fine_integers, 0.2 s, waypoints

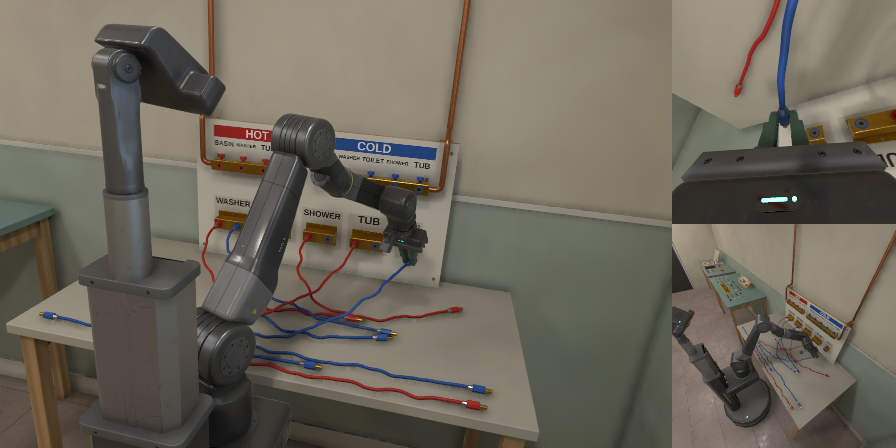R 650 -316 960, 47 -18 -86, 34 94 -1, 16. Base. Camera -701 -380 1531, 92 19 -34, 23 -97 6
65039,-31618,95958,4499,25822,-1289,1567,0,0,0

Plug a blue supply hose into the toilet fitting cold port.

68703,-29727,94958,1661,26123,-515,0,-5,20,1
